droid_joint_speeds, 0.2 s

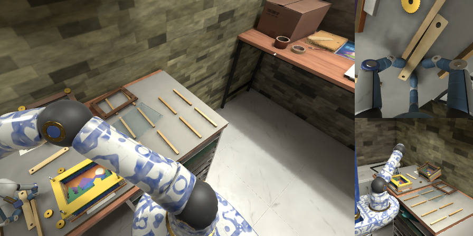R joints -24 53 41 74 -35 66 -25, 446 415 27, 0 0 -100, -5 100 0, 37, tips 0 -27 133, 23 13 133, -23 13 132. Torso joints 543. Base. Camera 0 103 663, 50 -40 -77, -63 -78 0

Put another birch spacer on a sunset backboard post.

[-0.01, 0.02, -0.03, 0.04, -0.02, -0.06, 0.03, 0.73, 0.000, 0.000, 0.000, 0.000, 0.000, 0.000, 0.000, 0.000, 0.000, 0.000, 0.000, 0.000, 0.00]
